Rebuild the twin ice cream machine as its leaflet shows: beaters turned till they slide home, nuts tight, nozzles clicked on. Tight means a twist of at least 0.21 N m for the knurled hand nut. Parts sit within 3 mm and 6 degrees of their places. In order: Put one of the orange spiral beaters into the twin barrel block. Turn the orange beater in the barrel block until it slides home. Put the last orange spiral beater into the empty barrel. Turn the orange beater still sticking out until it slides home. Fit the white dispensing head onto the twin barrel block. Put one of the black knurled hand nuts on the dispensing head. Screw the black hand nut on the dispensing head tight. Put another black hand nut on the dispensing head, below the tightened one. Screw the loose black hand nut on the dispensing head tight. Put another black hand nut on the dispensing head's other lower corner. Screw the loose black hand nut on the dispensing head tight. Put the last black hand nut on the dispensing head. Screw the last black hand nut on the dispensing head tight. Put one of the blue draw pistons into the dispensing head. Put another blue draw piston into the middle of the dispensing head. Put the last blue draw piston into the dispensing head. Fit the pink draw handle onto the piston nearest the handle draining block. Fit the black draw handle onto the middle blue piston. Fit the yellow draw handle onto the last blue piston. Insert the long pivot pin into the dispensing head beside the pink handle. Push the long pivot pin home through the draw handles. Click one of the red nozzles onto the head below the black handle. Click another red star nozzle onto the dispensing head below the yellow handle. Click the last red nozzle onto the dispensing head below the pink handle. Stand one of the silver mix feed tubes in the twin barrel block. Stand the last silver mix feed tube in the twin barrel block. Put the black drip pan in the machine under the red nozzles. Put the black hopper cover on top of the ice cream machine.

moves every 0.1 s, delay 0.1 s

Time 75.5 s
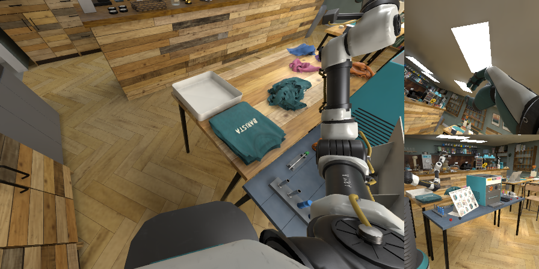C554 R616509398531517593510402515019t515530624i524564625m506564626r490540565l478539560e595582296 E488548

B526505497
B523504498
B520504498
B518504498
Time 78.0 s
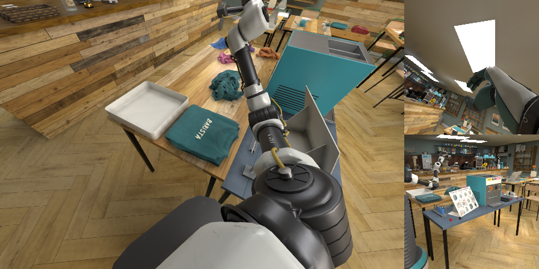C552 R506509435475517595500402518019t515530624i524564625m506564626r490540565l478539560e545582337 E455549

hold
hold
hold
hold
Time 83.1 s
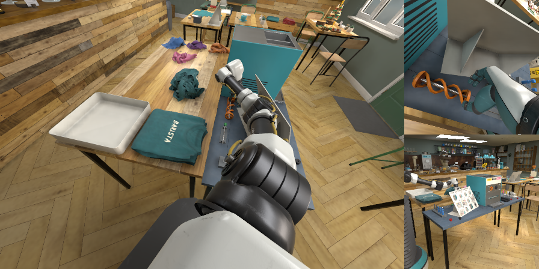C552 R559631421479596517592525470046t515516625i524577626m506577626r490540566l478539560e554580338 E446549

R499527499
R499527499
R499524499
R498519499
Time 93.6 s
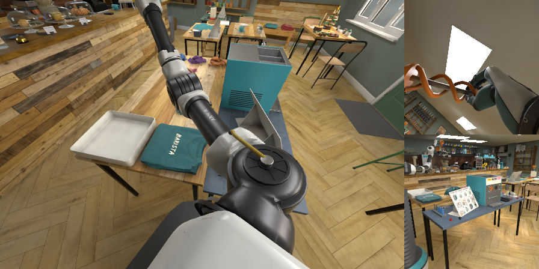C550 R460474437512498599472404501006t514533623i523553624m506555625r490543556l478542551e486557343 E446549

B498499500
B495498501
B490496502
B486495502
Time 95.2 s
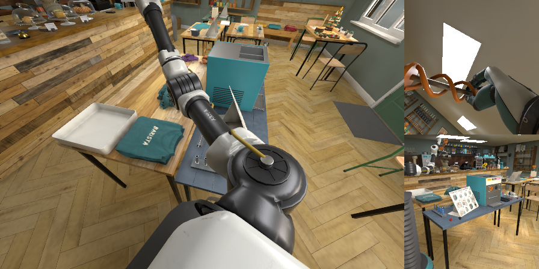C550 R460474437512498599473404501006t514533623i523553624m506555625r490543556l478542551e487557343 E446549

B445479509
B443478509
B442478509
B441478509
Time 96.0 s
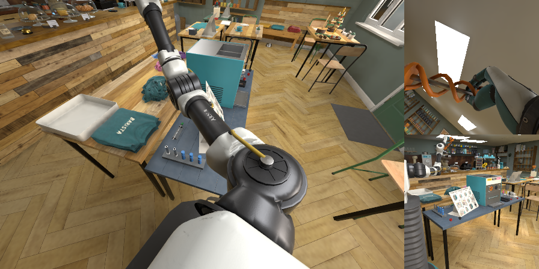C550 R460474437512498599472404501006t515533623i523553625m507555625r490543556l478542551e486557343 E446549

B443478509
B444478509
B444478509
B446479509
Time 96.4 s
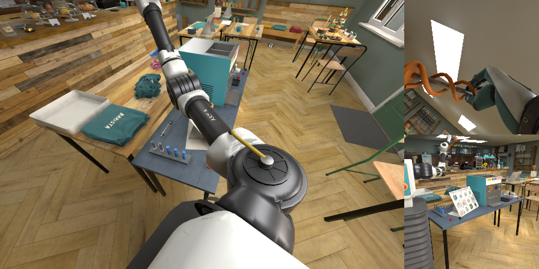C550 R460474437512498599472404501006t515533623i523553625m507555625r490543556l478542551e486557343 E446549

B448480508
B451481507
B453482507
B456483507
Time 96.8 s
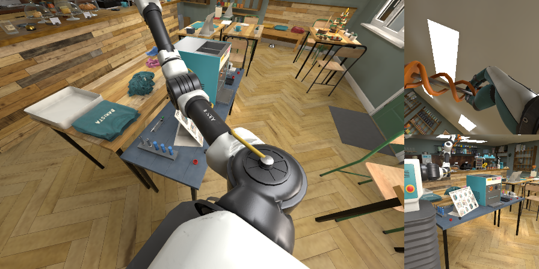C550 R460474437512498599473404501006t515533623i523553625m507555625r490543556l478542551e485557343 E446549

B458484507
B461486507
B464487506
B469488505
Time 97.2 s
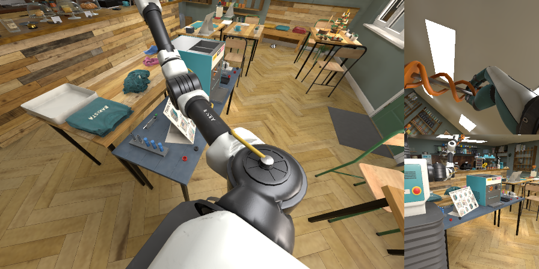C550 R460474437512498599473404501006t515533623i523553625m507555625r490543556l478542551e485557343 E446549

B473489504
B476491504
B480493503
B485494502
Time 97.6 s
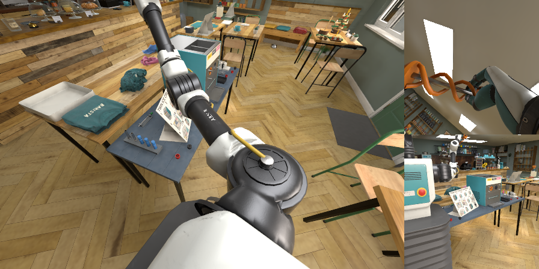C550 R460474437512498599473404501006t515533623i523553625m507555625r490543556l478542551e485557343 E446549

B489496502
B493497502
hold
B500498500
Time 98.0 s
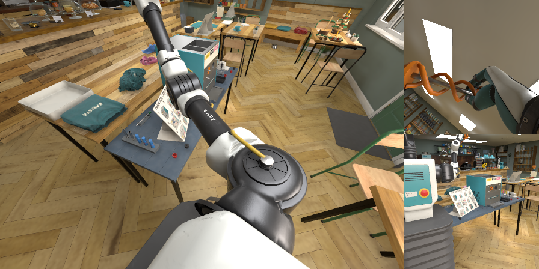C550 R460474437512498599473404501006t515533623i523553625m507555625r490543556l478542551e485557343 E446549

B500497500
Rt506527488m498479486 B500494501
B500490501
B501487501
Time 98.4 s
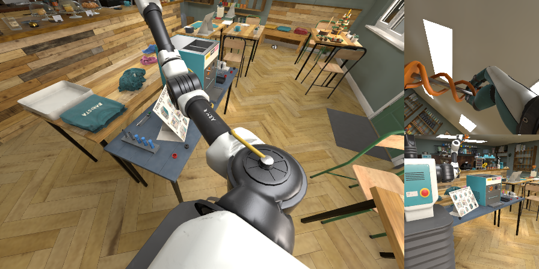C550 R460474437512498599472404501006t515533623i523553625m506555625r490543556l478542551e487557344 E446549

B501485502
B501482502
B500479502
B501477503
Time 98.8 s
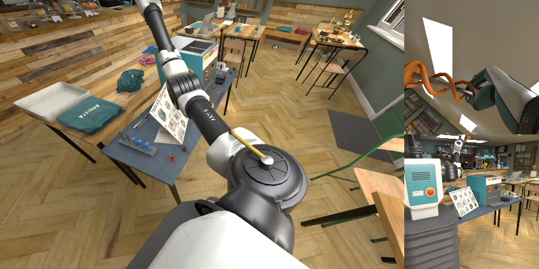C550 R460474437512498599472404501006t515533623i523553625m506555625r490543556l478542551e487557343 E446549

B501474503
B501471503
B501469504
B501467504
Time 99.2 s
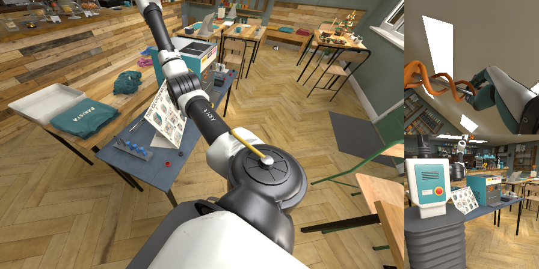C550 R460474437512498599473404501006t515533623i523553625m506555625r490543556l478542551e486557343 E446549

B501465504
B501462504
B501460504
B501458505
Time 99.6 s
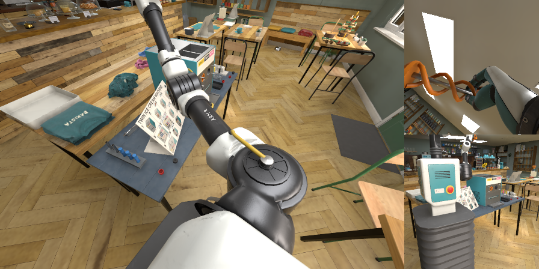C550 R460474437512498599473404501006t515533623i523553625m506555625r490543556l478542551e486557344 E446549

B502456505
B502454505
B502452506
B501450506
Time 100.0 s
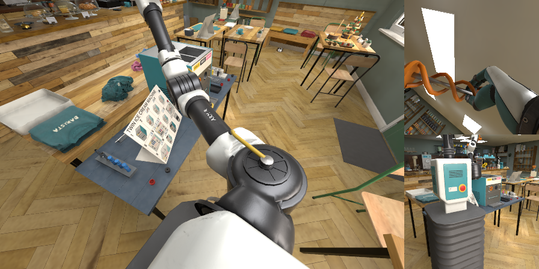C550 R460474437512498599473404501006t515533623i523553625m506555625r490543556l478542551e486557343 E446549

B501449506
B502448506
Rt505527488i500496498 B502446506
B502445506
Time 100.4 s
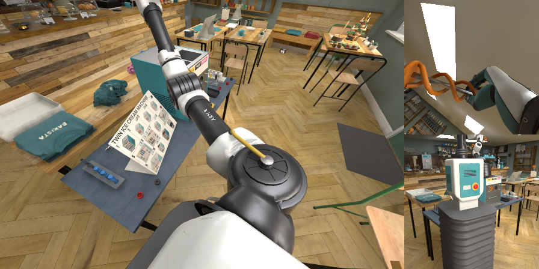C550 R460474437512498599473404501006t515533623i523553625m506555625r490543556l478542551e486557343 E446549

B502444507
B502443507
Rt505527489i499497499 B502443506
B502442506
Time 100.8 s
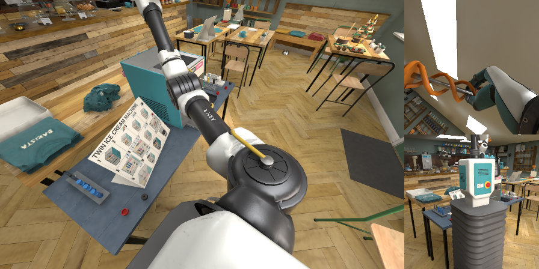C550 R460474437512498599473404501006t515533623i524553624m506555625r490543556l478542551e486557343 E446549

B502441507
B502442507
B502441507
B502441507
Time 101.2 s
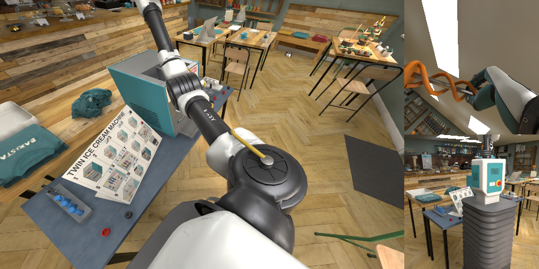C550 R460474437512498599473404501006t515533623i523553624m506555625r490543556l478542551e486557343 E446549

B502440507
B502441507
B502441507
B502442506
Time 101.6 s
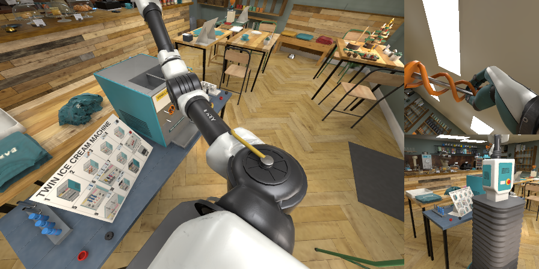C550 R460474437512498599473404501006t515533623i523553624m506555625r490543556l478542551e486557343 E446549

B502443506
B502443507
B502445507
B502445506
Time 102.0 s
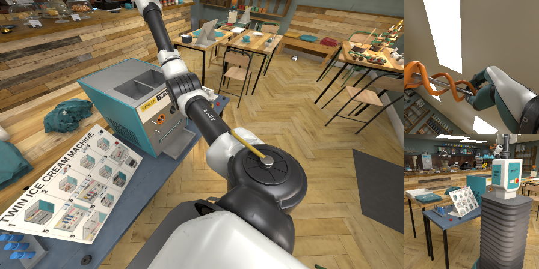C550 R460474437512498599473404501006t515533623i523553624m506555625r490543556l478542551e486557343 E446549

B502447506
B502447506
B502450506
B502450506
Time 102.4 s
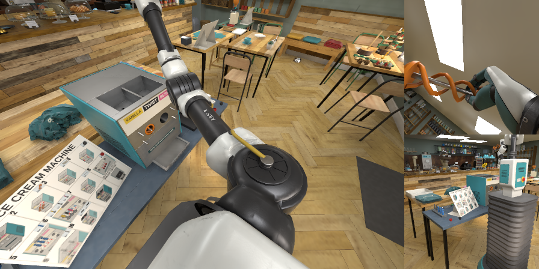C550 R460474437512498599473404501006t515533623i523553624m506555625r490543556l478542551e486557343 E446549

B502452505
B501454505
B501456505
B501458505
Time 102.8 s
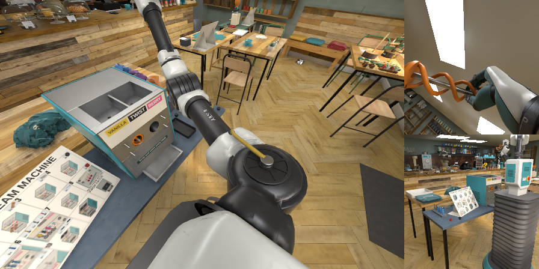C550 R460474437512498599473404501006t515533623i523553624m506555625r490543556l478542551e486557343 E446549

B502460504
B502461505
B501464504
B501467504
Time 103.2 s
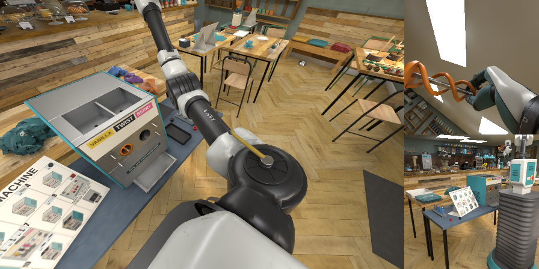C550 R460474437512498599473404501006t515533623i523553624m506555625r490543556l478542551e486557343 E446549

B501469504
B501472503
B501474503
B501476503
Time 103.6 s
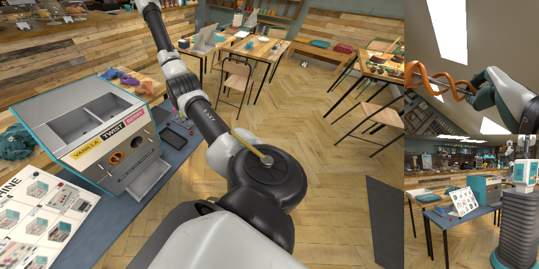C550 R460474437512498599473404501006t514533623i523553624m506555625r490543556l478542551e486557343 E446549

B500479502
B500482502
B500485502
B501488502
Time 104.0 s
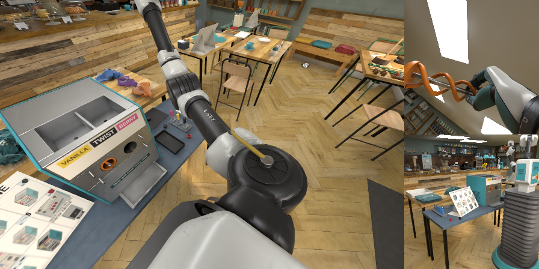C550 R460474437512498599473404501006t515533623i523553624m506555625r490543556l478542551e486557343 E446549

B501491501
B500493500
B500495500
hold
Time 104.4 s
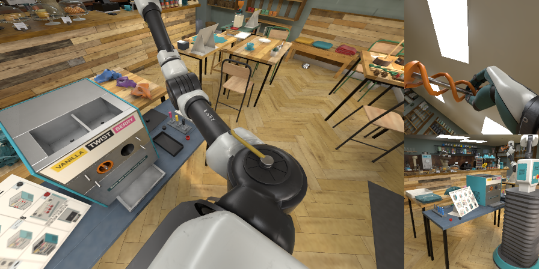C550 R460474437512498599473404501006t515533623i523553624m506555625r490543556l478542551e486557343 E446549

hold
hold
hold
hold
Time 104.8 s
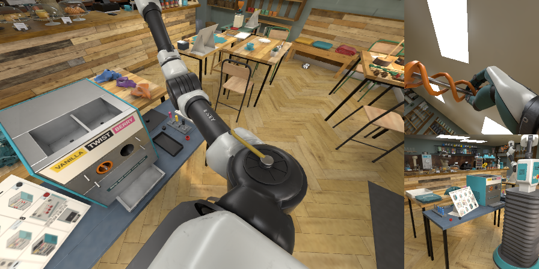C550 R460474437512498599473404501006t515533623i523553624m506555625r490543556l478542551e486557343 E446549

hold
R498501492504497496500i500497499m499478485
R494504485508494492500
R490510476513491486500
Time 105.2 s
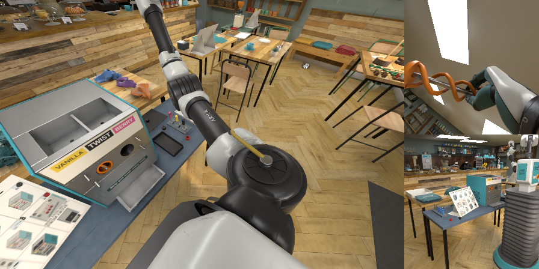C550 R458475435508493599467406495006t514533623i524553624m505555625r490543556l478542551e488561343 E446549

R488513468517488483500
R485514463520486482500e529536501
R485511460521486483500e528531500
R487511460521487485500
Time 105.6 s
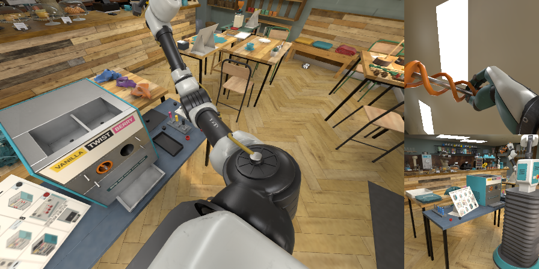C550 R451480422486469594450420466006t515533623i524553624m505555624r490543556l478542551e498574344 E446549

R493516463520490486500
R497523466519491487500
R497527464522491487500
R495528458525489488500
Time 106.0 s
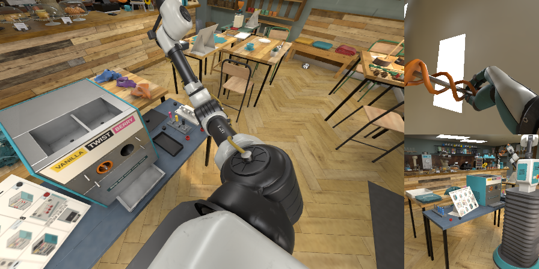C550 R448489408466449579443444440006t515533623i524553625m505554624r490543556l478542551e511584344 E446549

R495531454527488489500
R497533452528488491500
R500536450529488493500
R503537449528488495500
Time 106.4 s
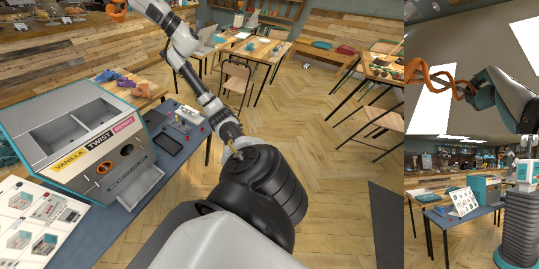C550 R446503388448430549450479416006t516533623i524554625m505554624r490543556l478542551e525590341 E446549

R505538450527489496500
R506538451527490497500t503527489m499480486
R507539451527490498500
R509539451526489499500
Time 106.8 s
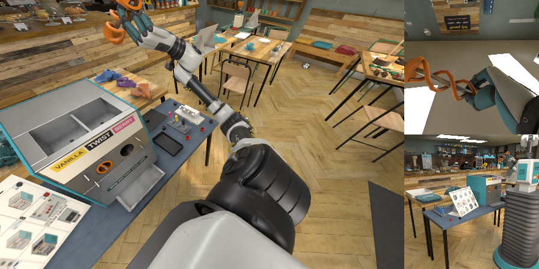C550 R448518368440422514462513408006t516533623i524554625m506554624r490543556l478542551e536593338 E446549

R510540452526489499500
R510540452526489500500
R511541453525490500500
R511541454525490499500
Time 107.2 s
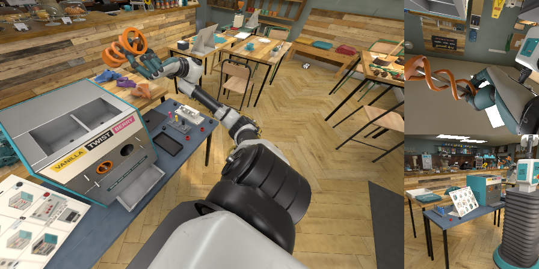C550 R452535348440423478475544413006t517533623i524555625m506554624r490543556l478542551e543595335 E446549

R511542456525490499500
R511543457525489499500
R511544458524490499500
R510546460524490498500t501526489i499495498m498479486
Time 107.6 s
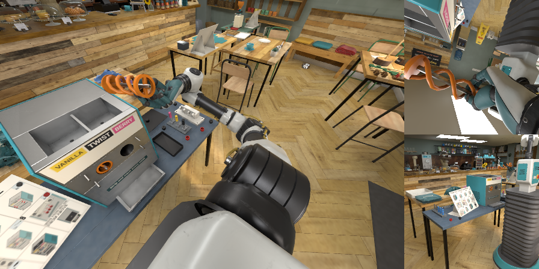C550 R457554330444436447487570430006t517534623i524555625m506554624r490543556l478542551e550594333 E446549

R509548463524491497500
R507550466524492496500
R504553470523494495500
R501555475522497495500
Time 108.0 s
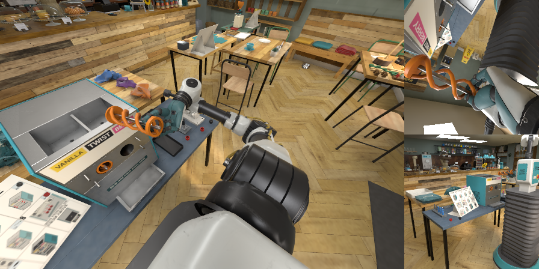C550 R460575316448459425498589454006t517534623i524555625m506554624r490543556l478542551e554595331 E446549

R498557480521500494500t500526489
R496558485521503493500
R494559490521506492500
R494557493520508492500
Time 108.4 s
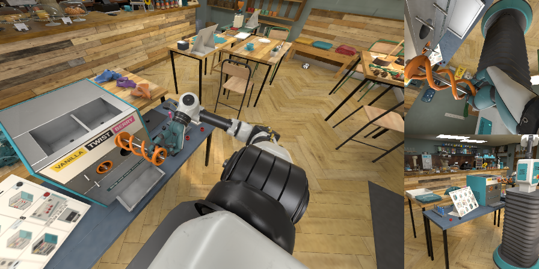C550 R459600310443486419505598480006t517534623i523555625m506554624r490543556l478542551e558598327 E446549

R494551496517508493500t499525489i499494498
R496541497514507495500
R497529498510506497500
R498518499507504498500
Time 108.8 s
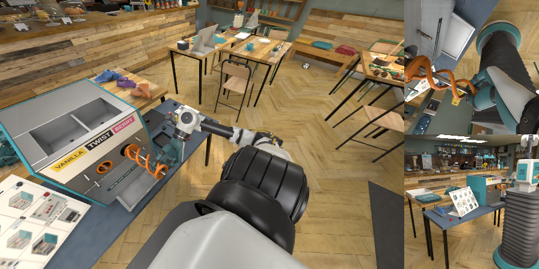C550 R457619309435506424512599498006t517534623i523555625m506554624r490543556l478542551e560601322 E446549

R499508499
hold
hold
Rt498525490m499480487
hold
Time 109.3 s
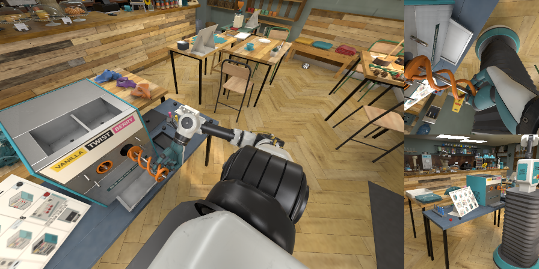C550 R457622309434509425513599501006t516534623i523555625m506554624r490543556l478542551e561601322 E446549

hold
hold
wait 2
R498499501
R497500501
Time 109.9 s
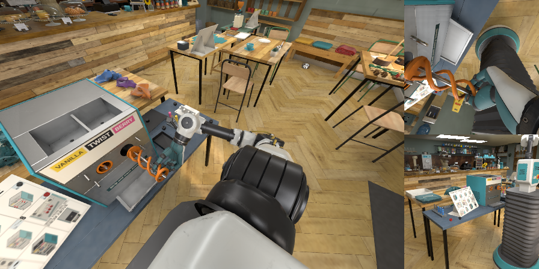C550 R457622309434509425513599501006t516534623i523555625m505554624r490543556l478542551e560601322 E446549

hold
hold
Rt498525489
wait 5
R495499499499500503500
